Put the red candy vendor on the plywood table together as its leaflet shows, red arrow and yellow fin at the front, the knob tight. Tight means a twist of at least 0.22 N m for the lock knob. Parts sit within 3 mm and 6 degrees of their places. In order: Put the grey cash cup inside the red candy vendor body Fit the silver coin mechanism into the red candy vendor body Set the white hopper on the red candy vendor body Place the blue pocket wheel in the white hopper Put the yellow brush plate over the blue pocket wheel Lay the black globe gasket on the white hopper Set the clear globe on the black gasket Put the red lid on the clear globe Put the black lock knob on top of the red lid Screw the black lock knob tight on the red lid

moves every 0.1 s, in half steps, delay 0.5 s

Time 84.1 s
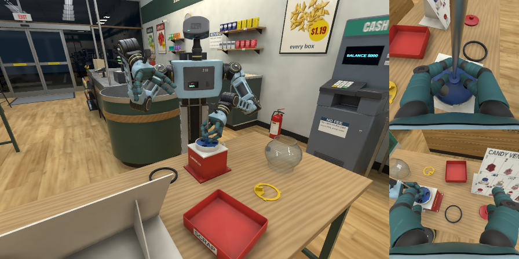C523 R467533419552569449430501429112t519426626i519574626m481574626r481426627e431558489 L514586436447562442426500568000t519505628i519494628m481485631r481516631e588576525

hold
hold
L509480512
L521460525
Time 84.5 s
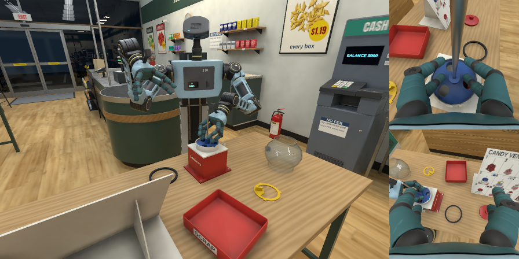C523 R467533419552569449430500429112t519426626i519574626m481574626r481426627e431558489 L514586436447562442426500568036t519527631i519475631m481473631r481527631e588576525

L532442538
L541432544498502500500
L551424555
L562420559e550484522
L573418558502502498500e551478520
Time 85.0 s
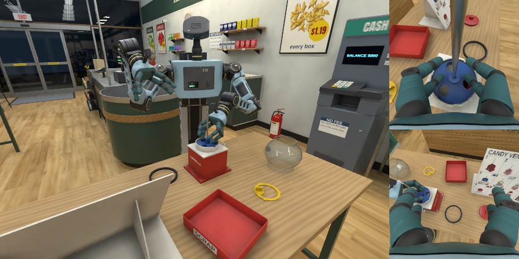C523 R467533419552569449430501429112t519426626i519574626m481574626r481426627e431558489 L514585436447562442426500568040t519528631i519472631m481472631r481528631e588576525

L581416547505506497500
L589414533505508497500
L593414523505510495500
L594414518505510495500
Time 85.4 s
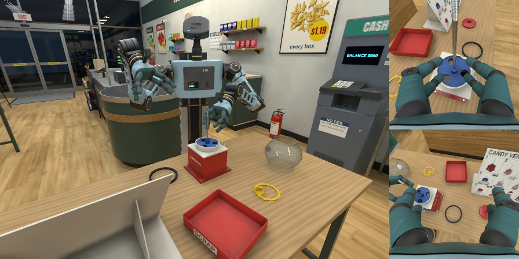C523 R467533419552569449430501429112t519426626i519574626m481574626r481426627e431558489 L521573444447561442426500568040t519528631i519472631m481472631r481528631e596573528

L595412516505510495500
L593412515505510495500e528450492
L591416517503510495500e523452491
L575430515503508497500
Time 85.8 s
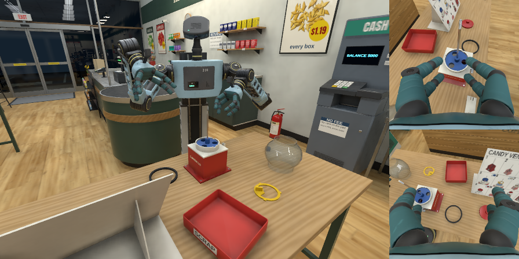C523 R467533419552569449430501429112t519426626i519574626m481574626r481426627e431558489 L535558452446563444428500570040t519528631i519472631m481472631r481528631e605568531

L555448511503506497500
L531470507
hold
L503494503
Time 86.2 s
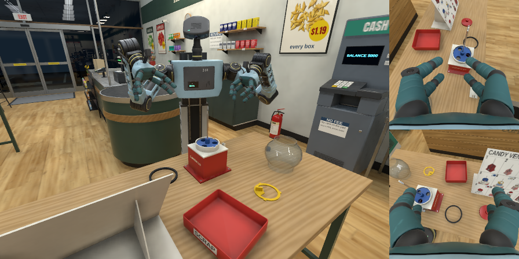C523 R467533419552569449430500429112t519426626i519574626m481574626r481426627e431558489 L552543455445566449432500574040t519528631i519472631m481472631r481528631e612559531

hold
hold
hold
hold
